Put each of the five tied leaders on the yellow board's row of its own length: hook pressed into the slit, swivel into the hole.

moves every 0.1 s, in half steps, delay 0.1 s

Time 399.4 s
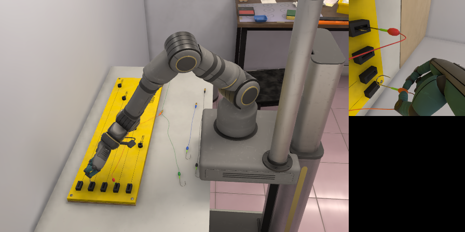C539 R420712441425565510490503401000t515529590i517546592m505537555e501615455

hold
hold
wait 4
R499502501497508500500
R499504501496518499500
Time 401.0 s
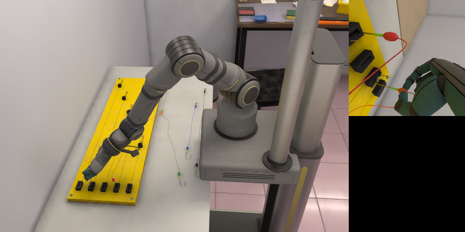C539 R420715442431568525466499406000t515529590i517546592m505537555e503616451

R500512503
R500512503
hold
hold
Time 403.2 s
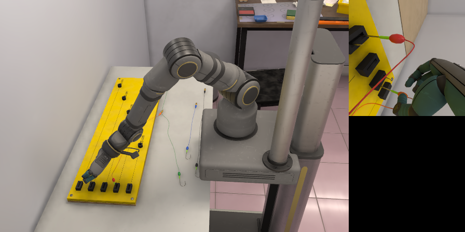C539 R420718442436573524464498407008t515525590i515554592m505537562e501617451

R497494503475516448500
R493492504475516448500e479494582
R493492507478516451500
R493492507481514457500
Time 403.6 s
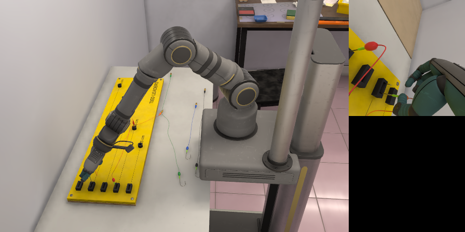C539 R421718441462591517455498411008t515525590i515554592m505537562e498615463

R496496507485512464500
hold
R500500503496504487500
hold
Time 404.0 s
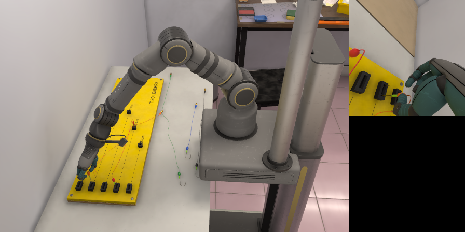C539 R420717442481597511450500414008t515525590i515554592m505537562e496616467

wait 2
R501500501
hold
R496502504
R493502507
R493502507
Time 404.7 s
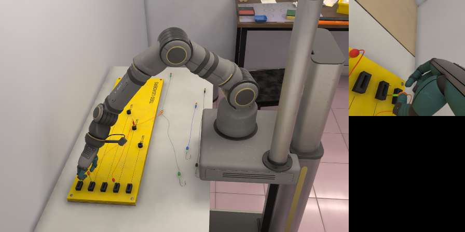C539 R420718442482598511449500414008t515525590i515554592m505537562e496617467

hold
hold
Rt500502500i500497500
Rt500504500i501495500
Rt500504500i501495500
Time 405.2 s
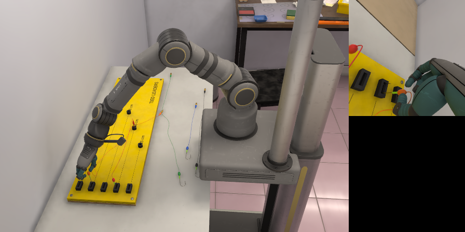C539 R420718443482598510449500414007t515525590i515554592m505537562e495617467

Ri501495500
Ri500495500
Rt500502500i500495500
Rt500499500i500499499
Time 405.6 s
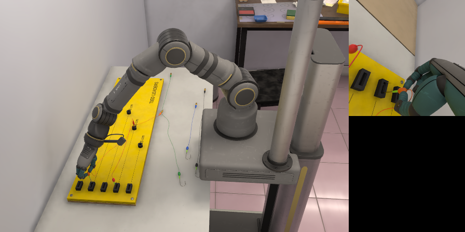C539 R420718443482598511449500414001t515529591i516547592m505537562e495617467

Rt500506497i501493496m500500499
Rt502512493i503488492m500500497
Rt502517490i503484489
Rm500500497
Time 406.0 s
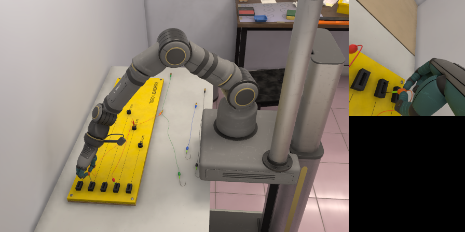C539 R420718443482598511449500414000t515529590i516546592m505537561e495617467

R501500499m500500497
R503500497i503484489
R506500494m500500497
R506500494
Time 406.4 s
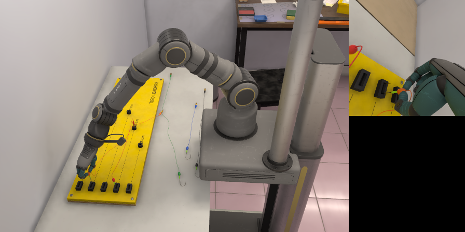C539 R420718442482598511449500414000t515529591i516545592m506537557e495617467

R506502497t502518489i503483488m500500498
Rm500500498
hold
R500504500
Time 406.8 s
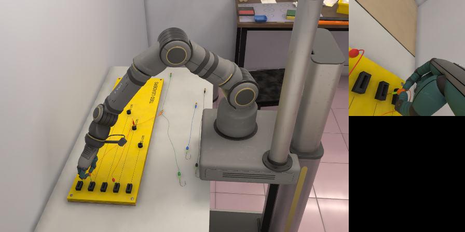C539 R420718442482598511449500414000t515529591i516545592m506537555e496617467

Rm500501499
hold
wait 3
R501508499
R501512499
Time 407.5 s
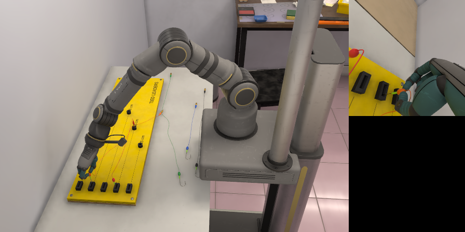C539 R420718442482598511449500414000t515529591i516545592m506538553e496617467

R503514500
R501518501
R501520501
R500522500
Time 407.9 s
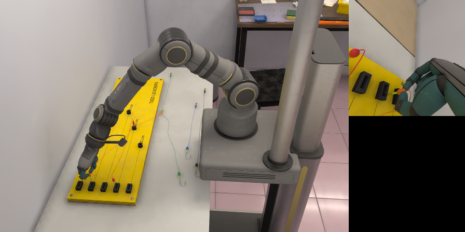C539 R420718442481598510449499414000t515529591i516545592m506538553e495617467

hold
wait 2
R501512499t501510496i501491495
R501504501t500501500i500499500
R501500501501500499500t500499500i499501500
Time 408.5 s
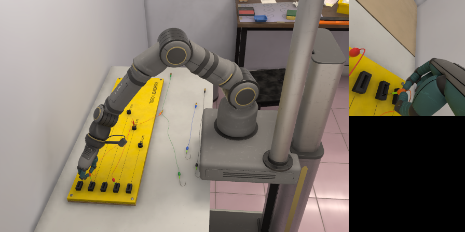C539 R420718442481598510449499414000t515528590i517545592m506538553e495617467

R500496500t501498500
R500488500t501497500i499503499
R501478501t500497500i499503500
R507462510504504507500t500496500i499508500m500499503
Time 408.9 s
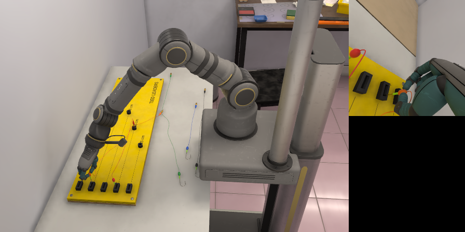C539 R421718442482598511449500414003t515526590i516546592m506538553e496617466

R513450518510508513500t500498500i499506500m500499506
R519450524515512520500t500501500m500499506
R523458522517514522500m500500505
R526468522519516521500m500500504
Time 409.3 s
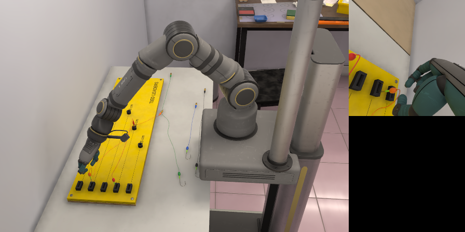C539 R422711444476596516446501416009t514524590i515553592m506537558e501611467

R529476522520516519500
R534478522522518521500
R536476521525518526500
R536470521526520531500e580492394
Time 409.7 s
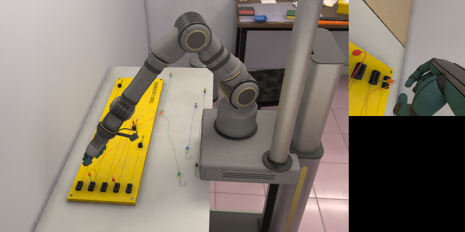C539 R427706448467590529438502422007t514525590i515554592m506536562e510605464

R533466521525522532500e581504398
R530468521523522531500e577514402
R523474517519516527500e565520418
R510482510
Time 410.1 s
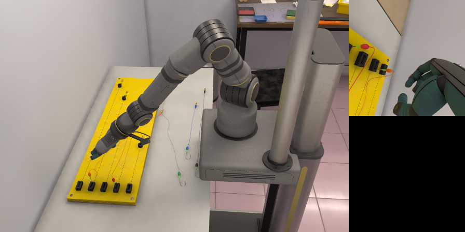C539 R433701451457579545429502430007t514525590i515554592m506537562e522605447

R503490506506504508500
hold
hold
hold
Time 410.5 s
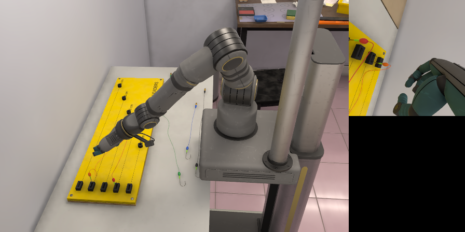C539 R434699453454573550426500433007t514525590i515554592m506537562e528606441

hold
B495494500
B487484500
B479474500
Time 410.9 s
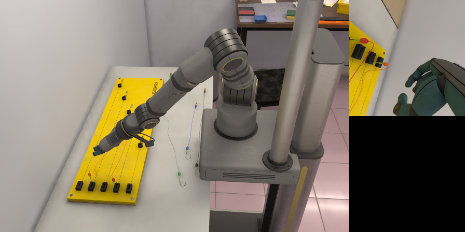C539 R434699453454573551426500433007t514525590i515554592m506537562e529607441

B472465501
B467458501
B463454501
B462452501
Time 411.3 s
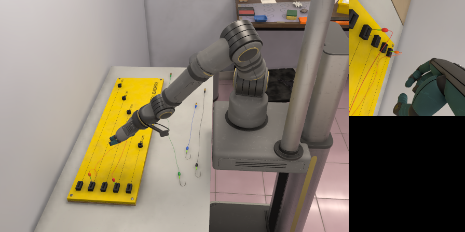C539 R448699466454573551426500433007t514525590i515554592m506537562e541607455

B463454501
B467458501
B472465500
B479474500
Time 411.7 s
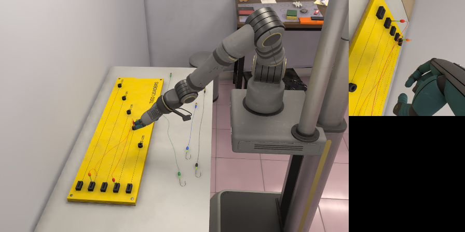C539 R466699484453573550426500432007t514525590i515554592m506537562e559607473

B488485500
hold
hold
hold
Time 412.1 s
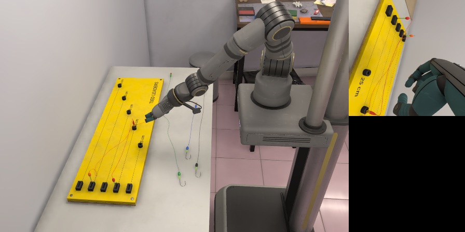C539 R472699491453573550426500432007t514525590i515554592m506537562e565607480

hold
hold
hold
R495500520499496499500
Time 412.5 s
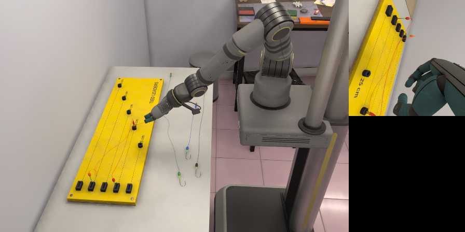C539 R472699491454573550426500432007t514525590i515554592m506537562e565607479

R491500541497488494500
R489500581496478490500
R494500613491470486500e449466628
R511502641490462485500e456474630
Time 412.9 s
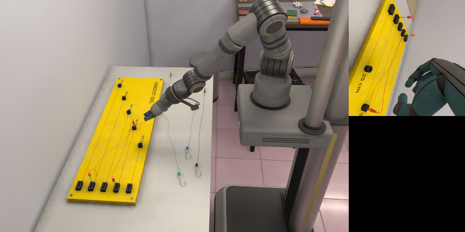C539 R471700497453575547430501428007t514525590i515554592m506537562e561604487

R533512654487458482500e460490608
R555532653485456478500e446510582
R569552647485456475500e426534562
R566566636487456473500
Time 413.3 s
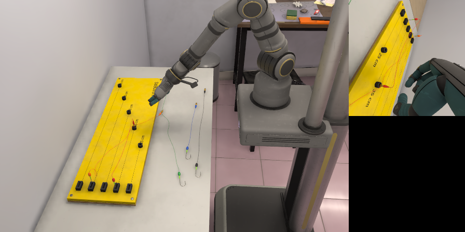C539 R474701520450581531449502414007t514525590i515554592m506537562e553601506

R555576622488460475500
R536582595490468479500
R520584566491478486500
R508572535
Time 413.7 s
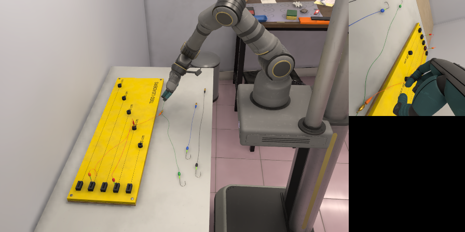C539 R483713541457589514470501405007t514525590i515554592m506537562e537612516

R502556516
R499532504
R499514501501500499500
R499504501
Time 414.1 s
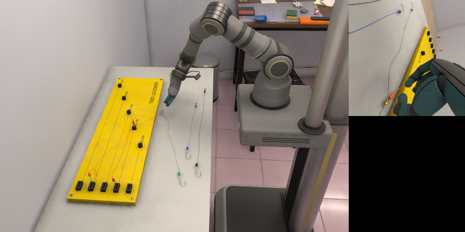C539 R484724545459591510475499403007t514525590i515554592m506537562e530621521

hold
hold
hold
R487504502500506500500t500504500i500495500
R473512502500510500500
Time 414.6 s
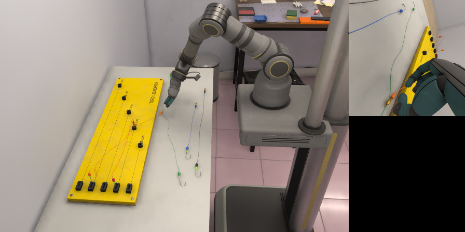C539 R484725545459591511475500403007t514525590i515554592m506537562e529621521

R459518502499516501500i500495500
R451524502499520501500i501495500
R448524502500522500500t500502500i501495500
R452528504500520500500t500502500i501495499
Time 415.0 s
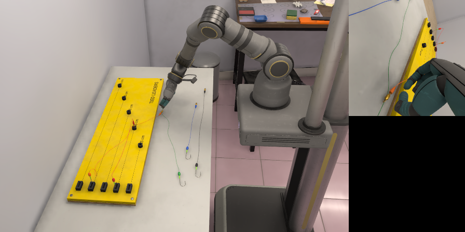C539 R479727546460591513468500405001t514529590i515548592m506537562e527624521

R465530502t500503500i500496499
R482534502t500504500
R492532500t500504500
R499526501501502501500t500504500i500499500
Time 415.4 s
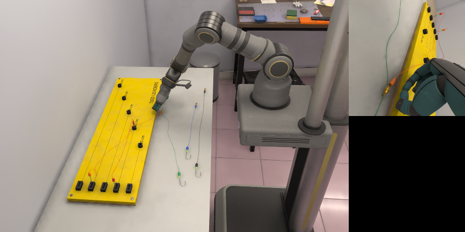C539 R472732546462591517460500408000t514532590i516543591m506537562e525629521

R500528503t500500499i500501501
R500530503t501502498i500499500m500500499
R501530501m500500498
R504530501m500500497
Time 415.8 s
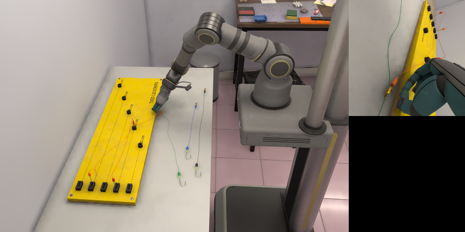C539 R472733546460590516459498409000t514533590i516542590m506537562e524630522

R514530500m500500497
R525530500
R530510498m500500498e500496492
R544502498
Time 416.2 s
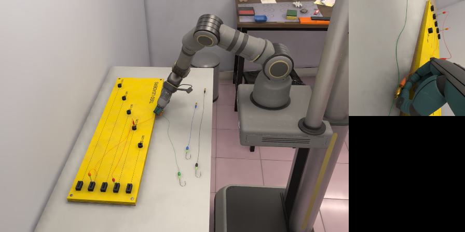C539 R473737546461591516459499409000t515533590i516542591m506537559e524631522

R537500496
R528496497t501507497i501494497
R514486500t502513492i503489492m500500499
R506474500499502499500t502515491i503487491m500500498
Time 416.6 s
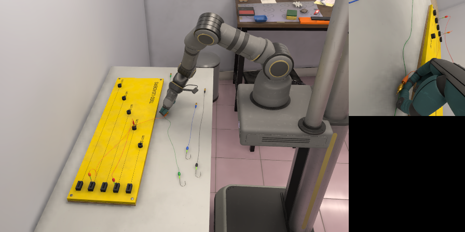C539 R480737545461590517459500409000t515533590i516542591m506537558e524629521

R501474501496512499500t501510494i501493494m499500500
R506478500491526497500t501499499i500503499m500499503
R511484500487544496500t500492501i498511501m500498504
R516482498484560493500t500491502i498511502m500500505
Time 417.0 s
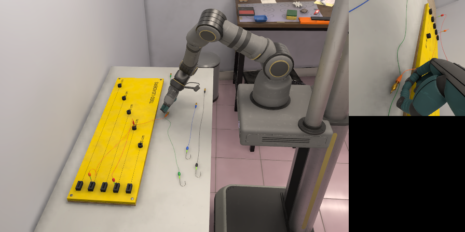C539 R481733545463591518453499412000t515534589i517542590m505536557e526626520

R520480500481570493500t499493501
R520480500480574492500m500501501
R521480501480574492500m500501501
R520480502480574492500t500499500e529464478
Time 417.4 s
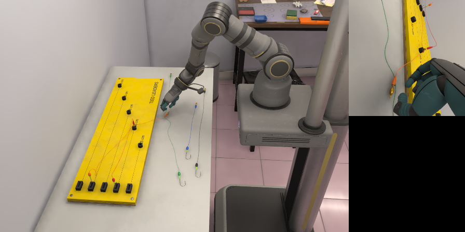C539 R484730545474594521424493435006t514526590i515553592m505536562e530619519

R516480504480574492500
R509482505480574492500
R503488506480574492500
R500496506480574492500
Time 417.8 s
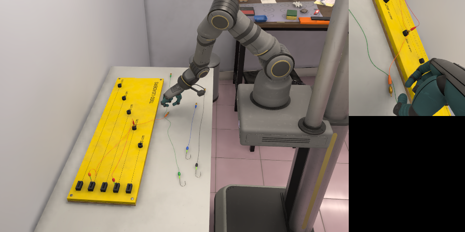C539 R487727545487598518404492475008t514525590i515553592m505537562e535613516

R504504501480574492500
R508510500481574493500
R510512498483562495500
R510510498487548496500
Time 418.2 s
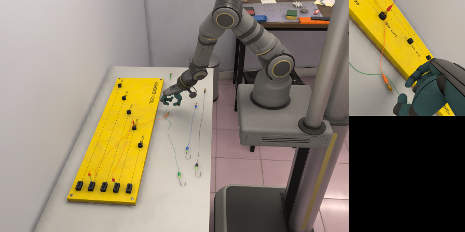C539 R488727546498600509402496519008t514525590i515553592m505537562e538611512

R507506498491530497500
hold
hold
R499500501
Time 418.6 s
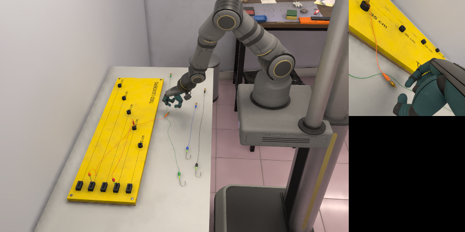C539 R490729545501600503409499541008t514525590i515553592m505537562e537612510

hold
hold
R490508496501500499500
R480518492501502499500
R467528485501504499500
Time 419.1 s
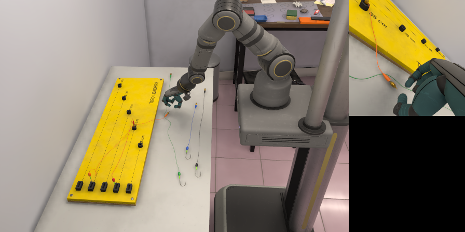C539 R489729545501600503409500541008t514525590i515553592m505537563e537612509

R460534484
R466536487500504500500
R479536491
R490528496
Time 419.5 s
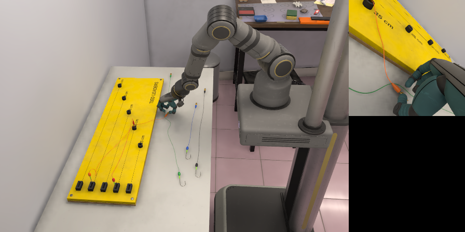C539 R483735542502600503410500543008t514525590i515553592m505537563e532618506

R496520499
hold
hold
hold
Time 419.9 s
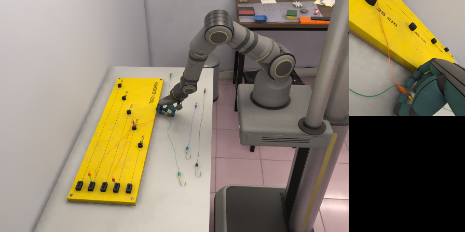C539 R482738542501600503410500544007t514525590i515553591m505537563e530621505

Rt500503500i500498501
Rt500505500i500496501
hold
Ri500496501
Rt500502500i500496501
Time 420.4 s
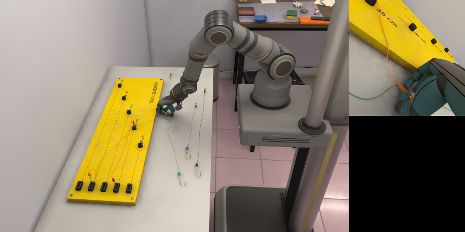C539 R482738542501600503410500544002t514529590i515549591m505537562e530621505

Rt500502500i500496501
Rt500503500i500496501
Rt500500499i500499500
Rt501503498i501497498m500500498
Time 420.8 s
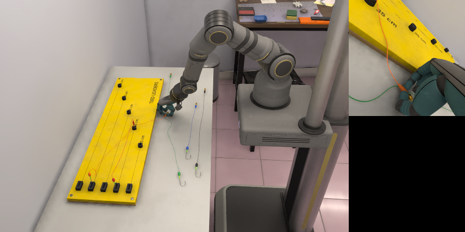C539 R482738542501600503410500544000t514530591i516546591m505537562e530621505

Rt501504498i501496498m500500497
hold
R501500501m500500497
R501496501
